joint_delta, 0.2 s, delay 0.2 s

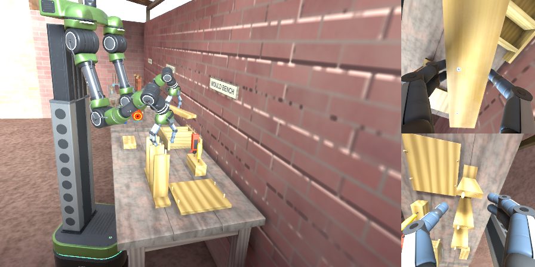R joints 28 16 109 37 -103 130, 528 -387 319, 0 0 -100, -79 -61 0, 73, tips 0 -46 146, 12 43 147, -12 44 147. L joints -15 10 123 -37 -108 -140, 490 179 349, -3 2 -100, 70 72 -1, 68, tips 0 43 145, 12 -43 146, -12 -43 146. Torso joints 749. Base. Camera 720 -1508 745, -2 95 -31, 100 5 8

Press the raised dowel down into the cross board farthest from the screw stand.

R501492495498515493466t500518500i500481500m500481500 L500501501499498499485t500464492i500531492m500531493 B500500500
